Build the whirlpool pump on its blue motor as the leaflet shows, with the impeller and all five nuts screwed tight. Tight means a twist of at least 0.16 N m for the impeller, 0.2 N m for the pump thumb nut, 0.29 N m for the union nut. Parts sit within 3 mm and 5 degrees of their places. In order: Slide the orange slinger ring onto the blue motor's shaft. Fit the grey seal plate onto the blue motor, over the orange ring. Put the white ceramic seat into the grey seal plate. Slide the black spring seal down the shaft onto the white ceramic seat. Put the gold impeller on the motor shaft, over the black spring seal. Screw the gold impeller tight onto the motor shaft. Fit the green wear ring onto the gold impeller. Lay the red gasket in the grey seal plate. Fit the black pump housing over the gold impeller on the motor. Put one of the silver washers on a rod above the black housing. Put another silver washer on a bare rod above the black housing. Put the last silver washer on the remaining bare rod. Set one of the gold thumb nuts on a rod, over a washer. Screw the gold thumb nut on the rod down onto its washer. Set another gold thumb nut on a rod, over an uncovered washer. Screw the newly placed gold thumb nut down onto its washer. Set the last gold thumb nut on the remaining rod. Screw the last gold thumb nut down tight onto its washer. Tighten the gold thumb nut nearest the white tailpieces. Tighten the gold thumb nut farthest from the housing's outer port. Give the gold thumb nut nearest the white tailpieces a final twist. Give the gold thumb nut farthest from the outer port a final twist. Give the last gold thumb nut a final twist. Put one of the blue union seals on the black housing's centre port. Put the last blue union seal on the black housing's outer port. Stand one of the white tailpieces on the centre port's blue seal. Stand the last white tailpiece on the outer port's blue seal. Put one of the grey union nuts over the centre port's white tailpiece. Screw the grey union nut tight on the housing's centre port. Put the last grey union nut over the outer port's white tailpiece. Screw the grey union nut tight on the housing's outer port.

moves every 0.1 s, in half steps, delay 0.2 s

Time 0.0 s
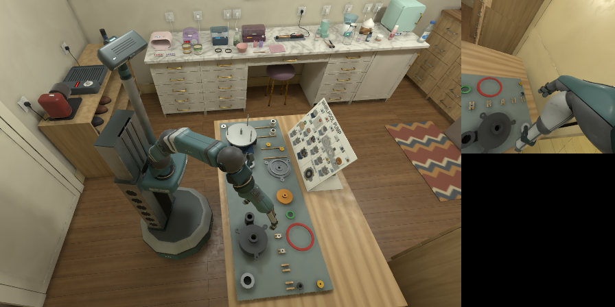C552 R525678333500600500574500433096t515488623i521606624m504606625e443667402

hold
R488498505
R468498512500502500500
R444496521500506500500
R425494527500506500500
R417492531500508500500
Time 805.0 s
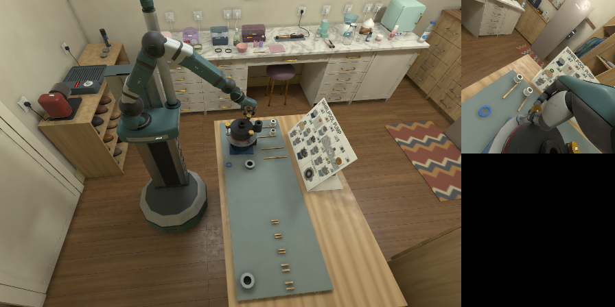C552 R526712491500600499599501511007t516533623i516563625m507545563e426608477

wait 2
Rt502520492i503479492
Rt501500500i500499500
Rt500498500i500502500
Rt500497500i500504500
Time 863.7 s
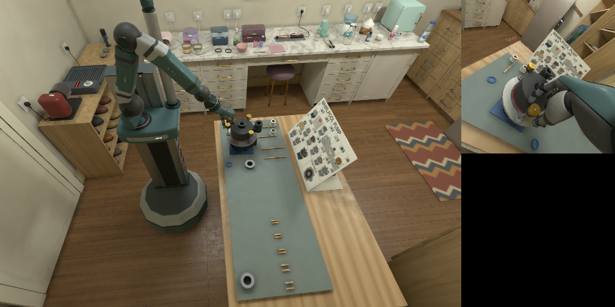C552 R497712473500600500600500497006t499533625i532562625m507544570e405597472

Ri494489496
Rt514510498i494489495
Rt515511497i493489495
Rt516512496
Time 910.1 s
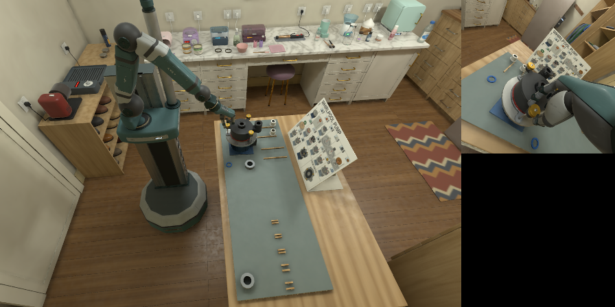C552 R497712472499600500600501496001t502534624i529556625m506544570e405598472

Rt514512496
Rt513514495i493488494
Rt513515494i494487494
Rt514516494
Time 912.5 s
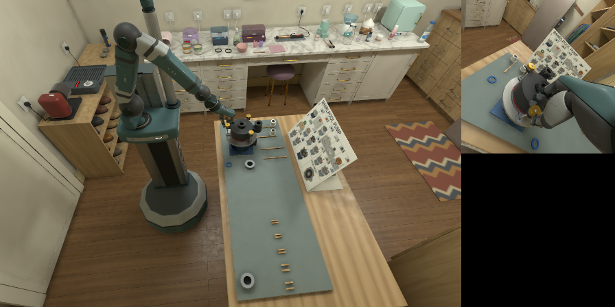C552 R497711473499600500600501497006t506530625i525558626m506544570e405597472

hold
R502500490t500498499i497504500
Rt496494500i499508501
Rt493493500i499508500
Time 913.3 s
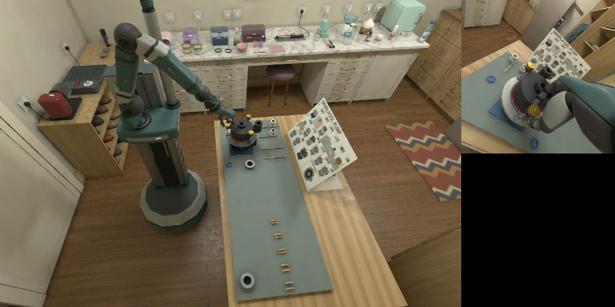C552 R497712472499600500600501496016t511524624i520566626m506544570e405598472

Rt497508500i504493499
Rt505511499i496489498
Rt512515498i492484496
Rt515511499i493487496
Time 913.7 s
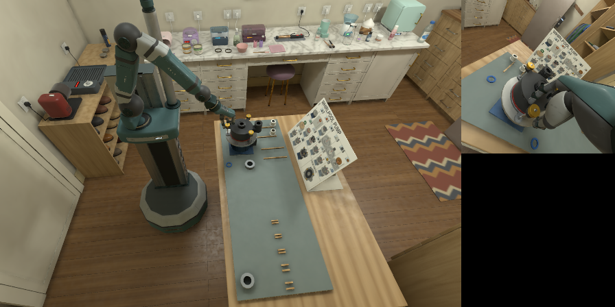C552 R497712472499600500600501496007t499530624i531560626m506544570e405598472

hold
hold
R499500501i494488495
Rt514511498
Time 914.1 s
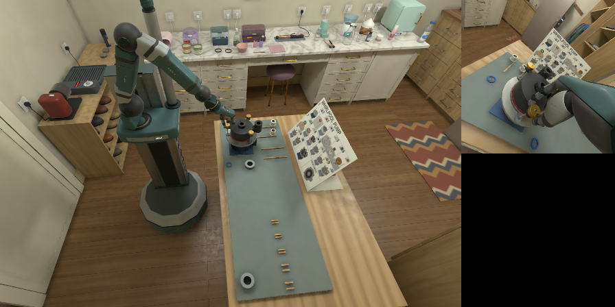C552 R497712472499600500600501496003t503533625i528556626m506544570e405598472

Ri494488495
Rt512513497i494488495
hold
Rt511513496
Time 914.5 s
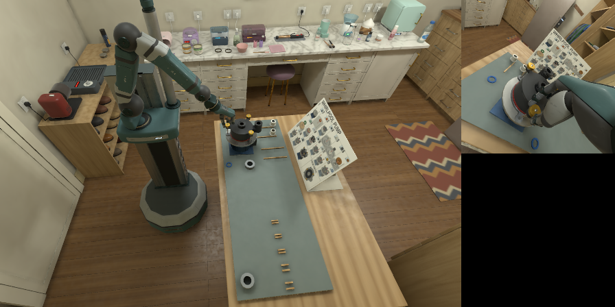C552 R497712472499600500600501497005t506531625i527557626m506544570e405597472

Rt508517495i496486494
Rt504511497i498492496
Rt499502499i501501499
Rt496497500i502506500
Rt499496500i501506501
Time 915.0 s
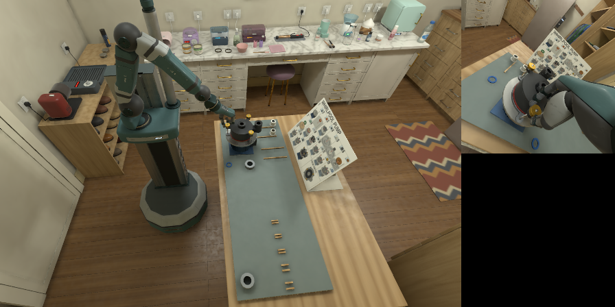C552 R497712473499600500600501497006t506530624i525558626m506544570e405597472

Rt503495500i496506501
Rt509495500i492505500
Rt511496500i490503500
Rt499501500i501500500
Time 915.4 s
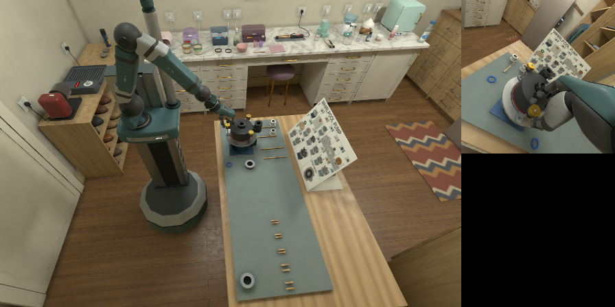C552 R497712472499600500600501496012t504527624i527563626m506544570e405597472

Rt499501500i500501500m500500502
Rt502501500i497502499m500500504
Rt505501500i495502499
R500490500499498499500
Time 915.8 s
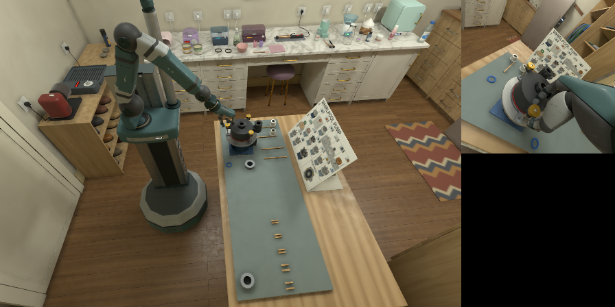C552 R497712472499600500600501496016t510524624i521567626m506544570e405597472

R500474500496494498500i499500500
R499466501492488500500i499500500
R498468504489482499500
R498474504486480499500
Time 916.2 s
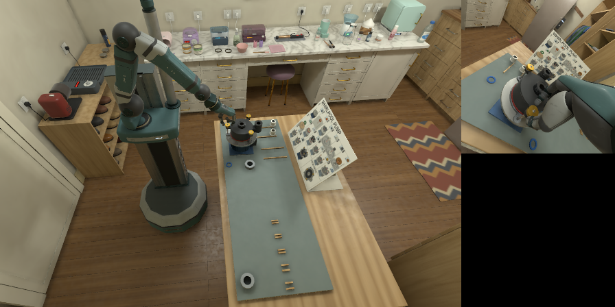C552 R497710472500600499600500498016t515525624i516568625m506544574e403597472

R500480503486480499500
R500482503487482498500
R500486503490486498500
R499494501
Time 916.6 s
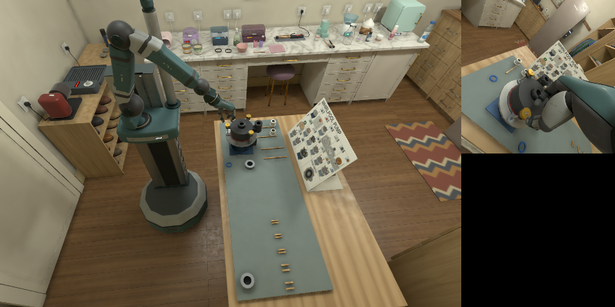C552 R497704472501600490599500511016t515525624i516569625m506544574e399596472

hold
R500500500500500500500
hold
hold
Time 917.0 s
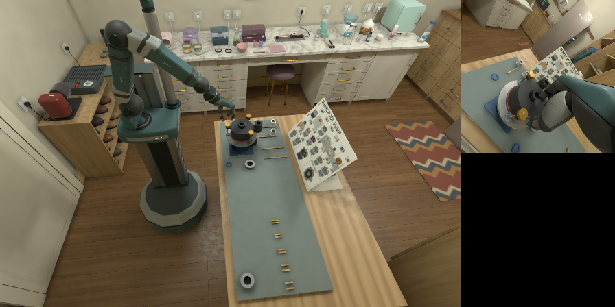C552 R497701473503599485598500519016t515525624i516569625m506544574e398595472

Rt500499500i500502500m500499501
Rt500490502i501512502m499500513
Rt500477502i502521502m498516537
Rt500468499i506530499m498541547
Rt501472497m500555535
Ri506516497m502548515
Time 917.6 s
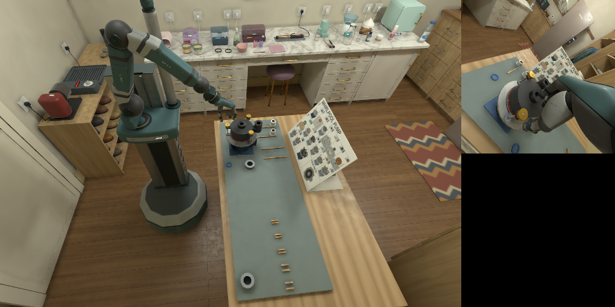C552 R497701473503599485598500519042t515510627i517585628m505549600e398595472

Rm502527502
hold
hold
R499502501t500514501i500491501m500490500
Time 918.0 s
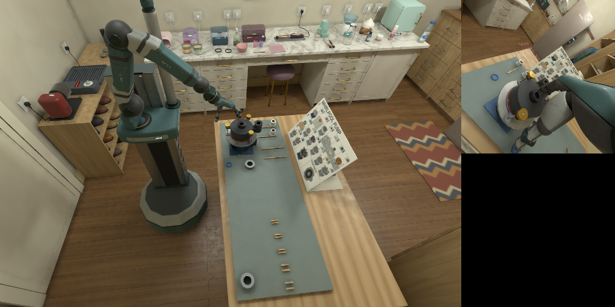C552 R497701473503599485598500519096t516488623i524606624m506604625e398595472

R499506501t500517501i500488501m500488500
R499508499t500515501i500487500m500488500
R500506500t499512500i500489500m500488500
R500506500t499514500i500488500m500488500
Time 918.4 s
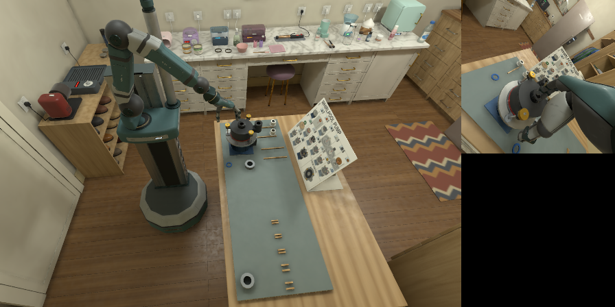C552 R497702473503599485598500519079t516502624i524595625m506595625e398596472

R500508500t500513500i500487500m500488500
R500508500t500511500i500488500m500488500
R500508500t500509500i500488500m501488500
R499506501t500501500i500496500m501495500
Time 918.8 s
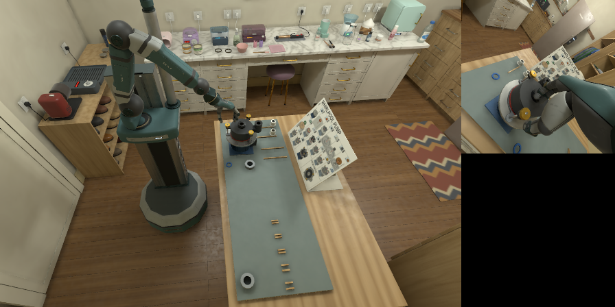C552 R497704473503599485598500519049t515516624i524580625m506581625e399596472

R499506501t501507499i500496499m500496499
Rt500502500i500496500m500495500
Rt500503500
Rt500501500i500499500m500499500
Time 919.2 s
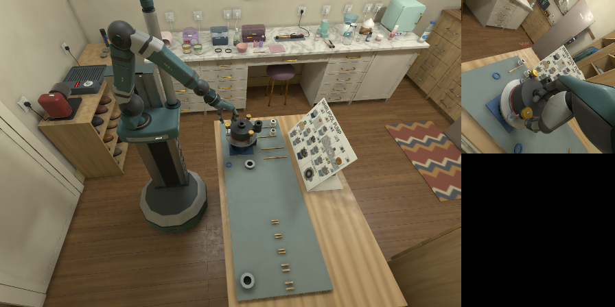C552 R497705473503599485598500519034t515523624i524572625m506572625e400596472

Rt501515497i499494499m500494498
R499502499t500501500i500499500m500499500
R500514497t500503500i500497500m500498500
R500526497t499493501i501502500m500503501
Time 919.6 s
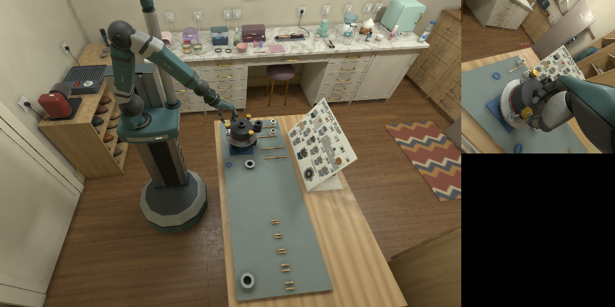C552 R497705473503599485598500519026t515527624i524569625m507568625e400596472

R500528500
R500522500i500502500
hold
hold
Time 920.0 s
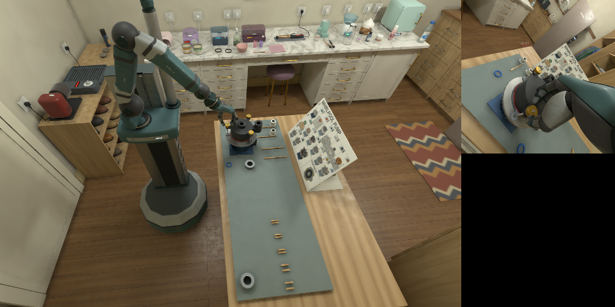C552 R497710473503599485598500519028t515526624i524568625m507568625e403597472

hold
R497500500
hold
hold
hold
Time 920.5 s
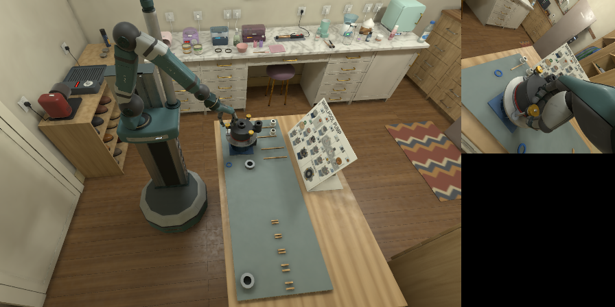C552 R497711472503599485598500519029t515525624i524568625m507569625e404597472

R501500501
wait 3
Rt500505500i500497500m500495500
hold
Ri500496500m500495500
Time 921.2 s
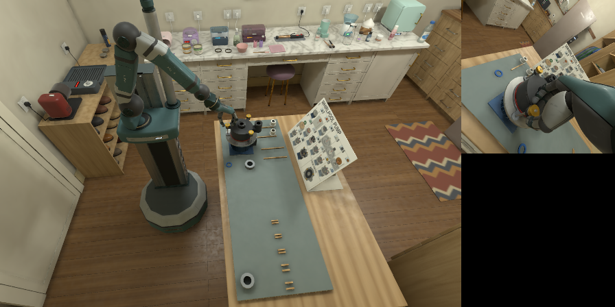C552 R497711473503599485598500519029t515525624i524568625m507569625e404597472

Rt500499500i500496500
Rt501511497i499497499m500495498
Rt503523492i499492497m499490495
Rt503529489i498490496m499488494
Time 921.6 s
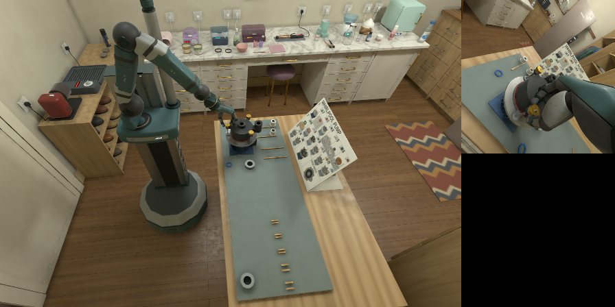C552 R497711473503599485598500519022t515527624i524564625m507564625e404597472

Rt503526490
Rt502525491m499487495
hold
Rt501523492i499492498m500488495
R501498499503504500500t501521493i499493498m500490496
R503498497507510502500t501520494i500494499
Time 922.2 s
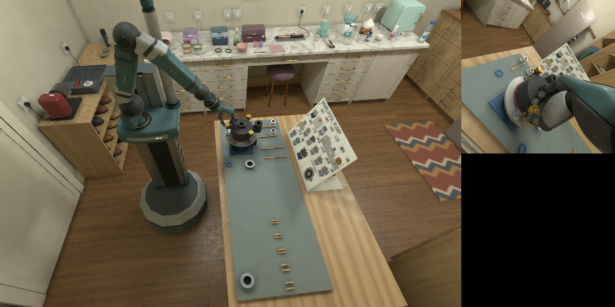C552 R497711473503599485598500519018t515530624i523562624m505563625e404597472

R503498497513518502500t501518494m500491496
R502498496517524501500t501517495i499495499
R500500494518528500500t502516495i499497499m500492497
R500500494521530500500t502514496i499498499m500492497
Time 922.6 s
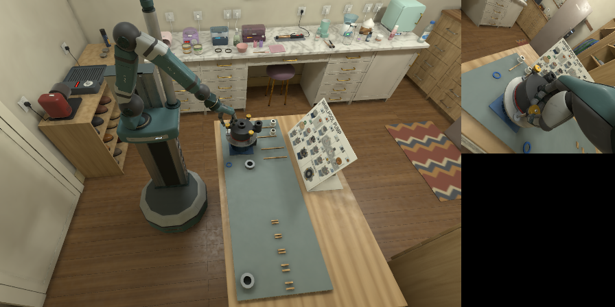C552 R497711473501600491600500509018t514530624i524562625m506564625e405597472

R500500494520530498500t503513496m499493497
R500500494520530498500
R499500496517526498500
R499500496513518497500t505515496i499496499m500492497
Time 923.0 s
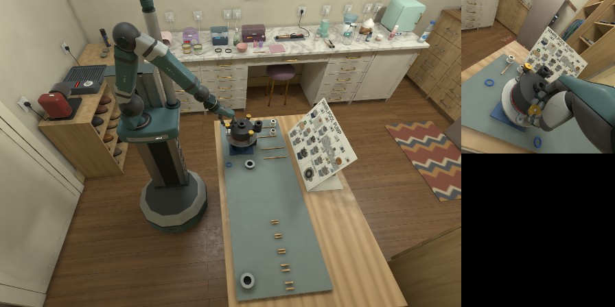C552 R497711472501600505599500490018t512530624i523562624m507564625e404597472

R500500497509512498500t506516496i499495499m500491497
Rt506517495i499495498
Rt507518495i499494498m500490496
Rt507517495i499495498
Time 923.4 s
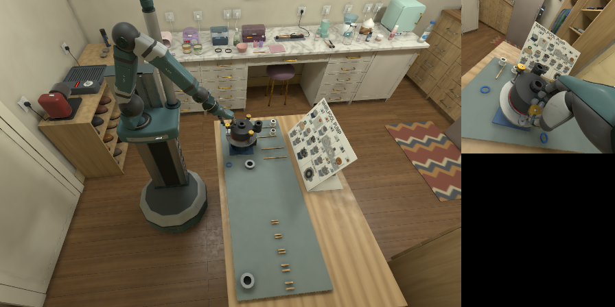C552 R497711472504599515597500475018t512530624i523562625m506564625e404597471

hold
Rt504508498i500498499m499495498
Rt499500500i500499500m499500500
Rt500498500i500502500m500502500
Rt500497500i500504500m500504500
hold
Ri500501500m500502500
Rt501499500i500501500
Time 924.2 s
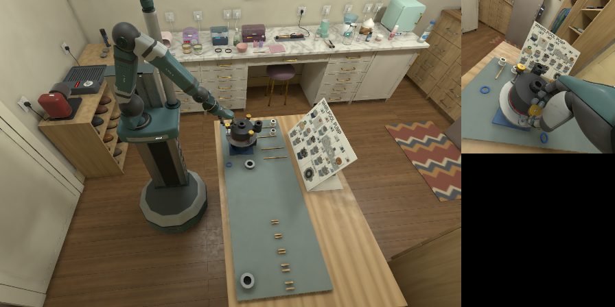C552 R497711472504599515597500475022t511528624i524563624m506566625e404597471

Rt502499500i500501500
Rt503498501i500502501
Ri500502501m500501500
hold
Rt501500500i500501500
hold
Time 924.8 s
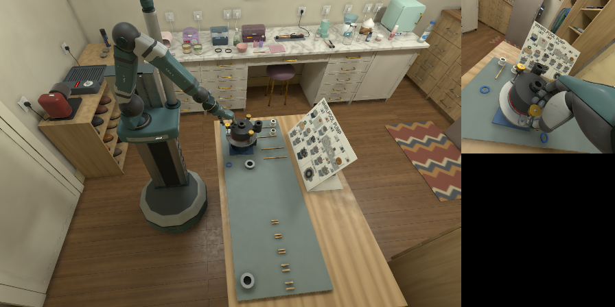C552 R497711472504599515597500475029t514525625i524568625m506569625e404597471

R500500500497496500500
R500500500493490501500
R501500501489482502500
R501498504484476503500
R501498504480472502500
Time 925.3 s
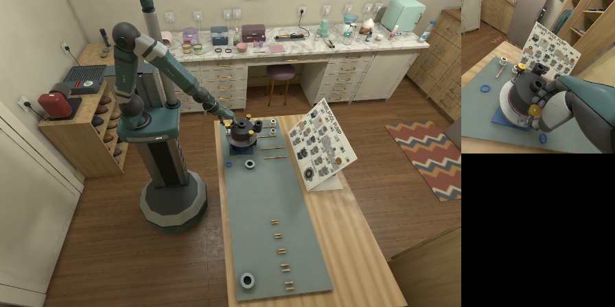C552 R497711472503599512598499478029t515525624i524569625m506569625e404597471

R500500503480470502500
R498500504479470500500
R500500506480470499500
R498500504483476499500
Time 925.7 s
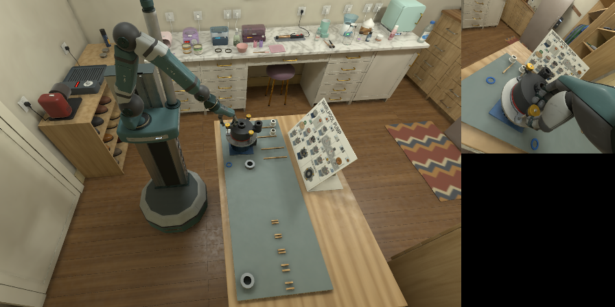C552 R497711472500600499600500498029t515525624i524569625m506569625e405597472

R498500504487482498500
R500500503492488500500
hold
hold
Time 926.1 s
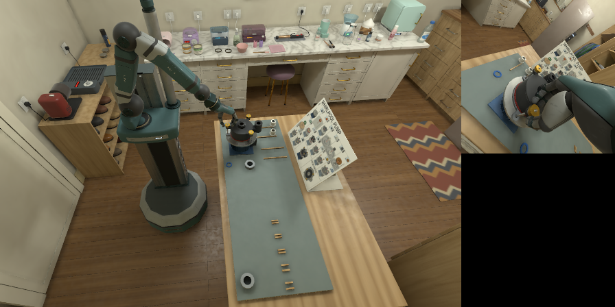C552 R497711473502599487599500516029t515525624i524569625m506569625e404597472

Rt501506500i500496500m500496500
hold
Rt500502500i500496500m500496500
Rt500499499i500496500m500496500
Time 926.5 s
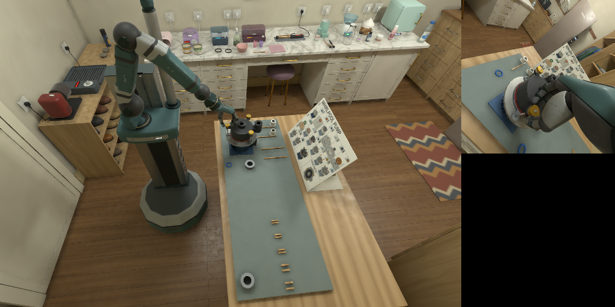C552 R497711473503599484598500519028t515526625i524568625m506568625e405597472

Ri500496500m500496500
Rt501508498i500498499m500498499
Rt502522494i499493498m499494497
Rt504534488i498488495m499488494
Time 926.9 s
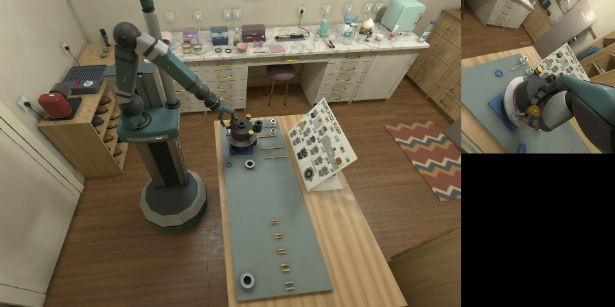C552 R497711473503599484598500519022t515526624i524563625m506563625e405597472

Rt504534486i498486495m499486494
Rt503533486i497486494m500485493
Ri497487495
Rt502531487
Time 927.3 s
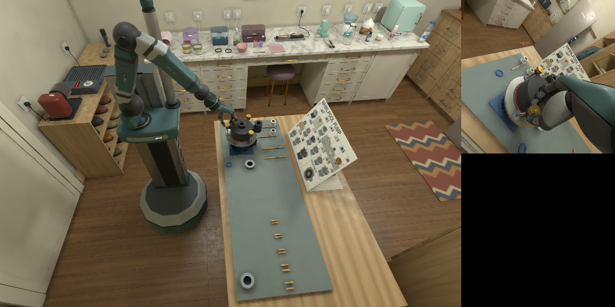C552 R497711473503599484598500519017t516531624i524561624m506563625e405597472

Rt502529488i498489496m499486494
Rt502526490i499490497m499488495
R503498497504508499500t501525491i499491497
R503498497511516501500t501524491m499489495
R502498496515522502500t501523492i498492497m499489496
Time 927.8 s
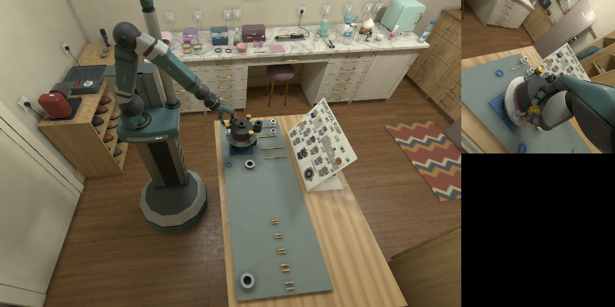C552 R497711473503599485598500519017t516530624i524561624m507563625e405597472

R503498495518526500500t502522493m499489496
R503498495520530498500t503521493i498493498
R502500493521530500500
R500500492520530498500t505521493
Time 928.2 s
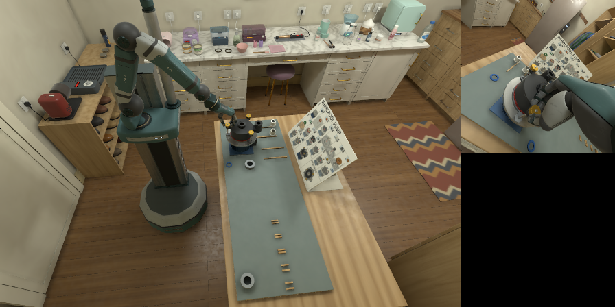C552 R497711473501600497600499502017t513530624i524560624m506564625e405597472

R499500493519528497500
R500500494516524497500
R500500494511518498500
Rt508520494m500490496
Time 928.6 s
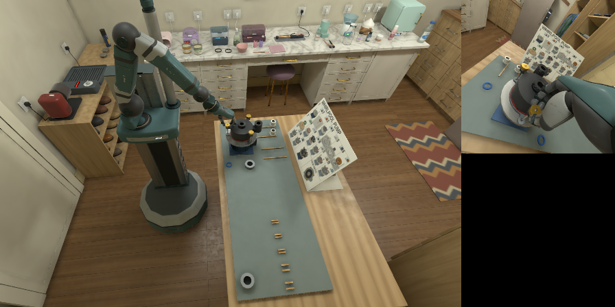C552 R497711473503599511598500481017t511531624i524561625m506564625e404597472

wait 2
Rt504510498i499496499m500495498
Rt499500500i500499500m499500500
Rt500498500i500502500m500502500
Rt500497500i500504500m500504500
Rt501497500i500505500m500505500
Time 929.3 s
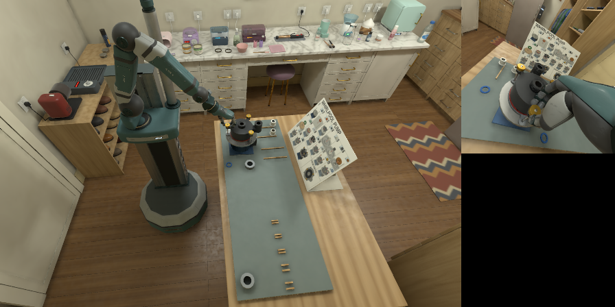C552 R497711472504599515597500475018t511530624i524561625m506564625e404597471

Rm500502500
Rt501498500
Rt503499500i500502500
Rt503499500m501500500
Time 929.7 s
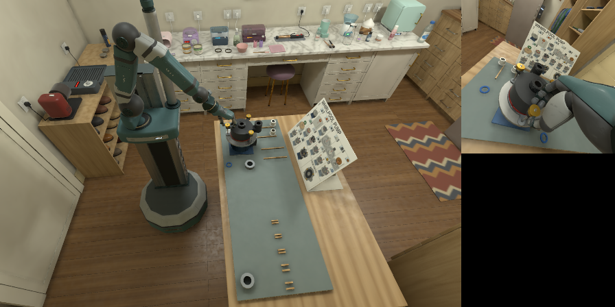C552 R497711472504599515597500475026t511526624i524566625m506568625e404597471

hold
Rt502500500m500501500
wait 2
R501500501496494501500
R500500503490486501500
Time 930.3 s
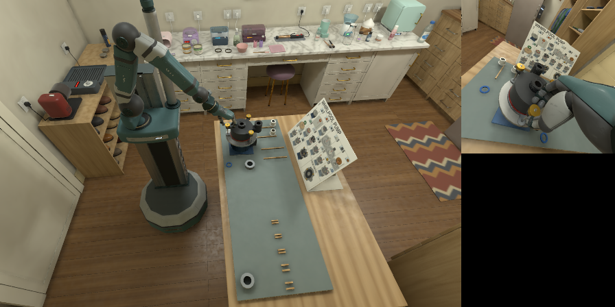C552 R497711472504599515597500475029t515525624i524568625m506569625e404597471

R500498503486478502500
R501498504481474503500
R501500504480470502500
R500500503480470502500
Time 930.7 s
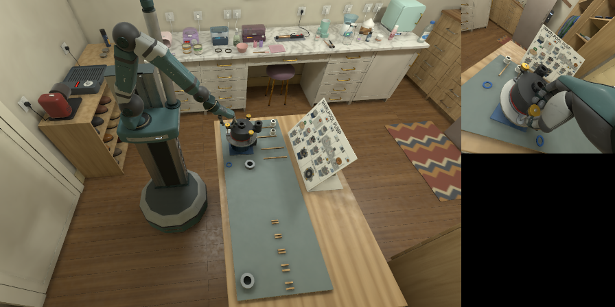C552 R497711472502600506599499487029t515525624i524568625m506569625e404597472

R498500504479470500500
R498500504480472499500
R498500504486478499500
R500500503490486498500
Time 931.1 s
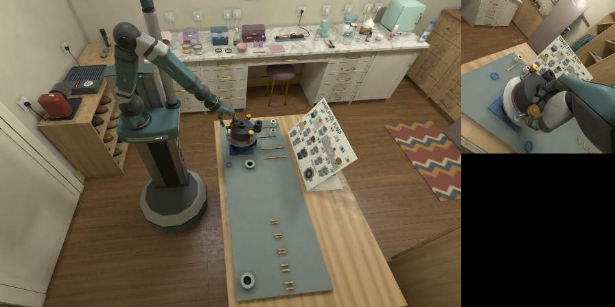C552 R497711472501600491599500510029t515525624i524568625m506569625e405597472

R500500503496492498500
hold
R500500500500500500500
hold
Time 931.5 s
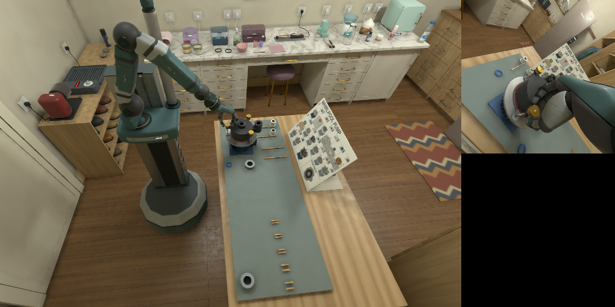C552 R497711473503599484598500519029t515525624i524568625m506569625e405597472

hold
R499500499
R497500497
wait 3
Rt500505500i500496500m500496500
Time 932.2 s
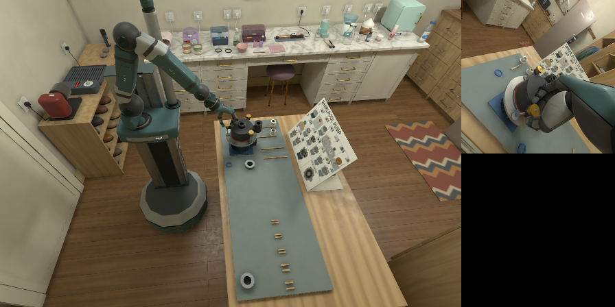C552 R497711472503599484598500519029t515525624i524568625m506569625e404597472

hold
Rt500505500i500496500m500496500
Rt500499500i500495500m500496500
Rt500499500i500498500m500496500
Rt500502500i500499500m501500500
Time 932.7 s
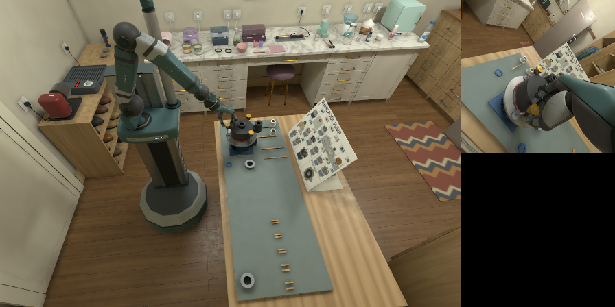C552 R497711472503599484598500519022t515528625i524565625m506565625e404597472

Rt502517496i499494498m500495498
Rt503530489i498488496m499489495
Rt504537483i497483493m499484492
Rt504535484i497483493m499484492
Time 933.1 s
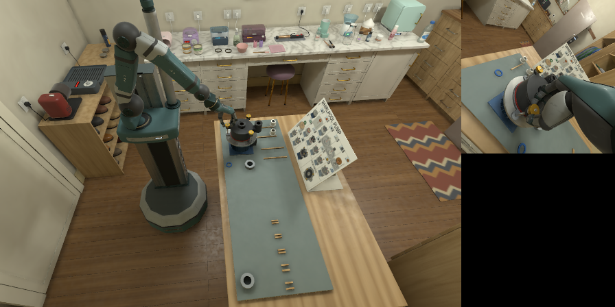C552 R497711472503599484598500519019t515529624i524563625m506564625e404597472

Rt504535484i497481493m500483492
Ri497482494
hold
hold
hold
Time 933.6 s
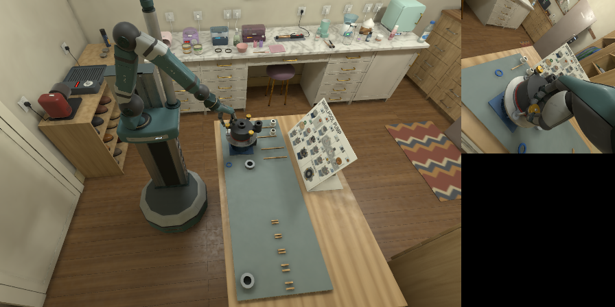C552 R497711472503599484598500519017t516531624i524561625m507563625e404597472

R503498497506508500500
R502498496510516502500
R502498496515522502500
R503498495520526501500
R502498493520530498500
